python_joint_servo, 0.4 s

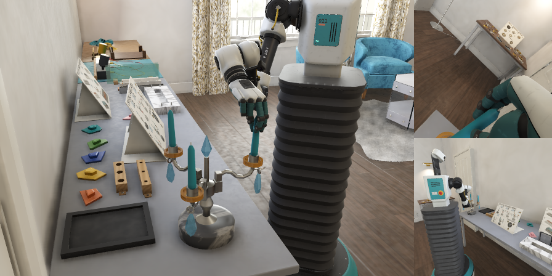R joints 27 9 112 40 -92 -26, 538 -168 321, 20 15 -97, 70 67 25, 10, tips 15 34 124, 23 59 125, 6 58 125, -10 43 56, -22 41 51. Torso joints 447. Base. Camera 1474 -28 697, -88 -26 -40, -29 96 0
arm.servo_j([0.464, 0.164, 1.949, 0.701, -1.610, -0.454])
arm.gripper.move(0.010)
arm.move_thumb(0.015, 0.034, 0.124)
arm.move_index(0.023, 0.059, 0.125)
arm.move_middle(0.006, 0.058, 0.125)
arm.move_ring(-0.010, 0.043, 0.056)
arm.move_little(-0.022, 0.041, 0.051)
torso.move(0.447)
base.move(0.000, 0.000, 0.000)

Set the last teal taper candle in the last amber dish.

arm.servo_j([0.457, 0.165, 1.941, 0.702, -1.598, -0.462])
arm.gripper.move(0.009)
arm.move_thumb(0.015, 0.033, 0.124)
arm.move_index(0.023, 0.060, 0.125)
arm.move_middle(0.006, 0.059, 0.125)
arm.move_ring(-0.011, 0.043, 0.056)
arm.move_little(-0.021, 0.041, 0.051)
base.move(0.000, 0.000, 0.001)
